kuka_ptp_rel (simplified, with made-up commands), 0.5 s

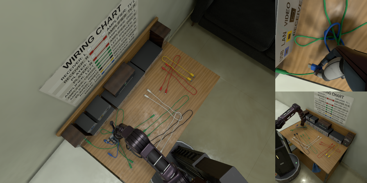R joints 169 59 107 105 72 32 -141, 273 -551 58, 95 -7 -31, -30 12 -95, 0, tips 14 32 104, 13 49 106, 5 38 54, -9 36 48, -18 35 43. Torso joints 568. Base. Camera 81 -462 1240, -15 -19 -97, -79 62 0

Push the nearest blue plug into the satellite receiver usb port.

PTP_REL {A1 -3.35, A2 9.82, A3 -0.30, A4 -5.17, A5 24.48, A6 13.41, A7 -18.96}
SET_thumb({thumb_x -0.1, thumb_y 9.1, thumb_z -4.0})
SET_index({index_x 1.5, index_y -8.5, index_z -4.3})
SET_middle({middle_x 0.0, middle_y 0.0, middle_z -0.9})
SET_ring({ring_x -0.3, ring_y 0.2, ring_z -1.1})
SET_torso({t1 0.8})
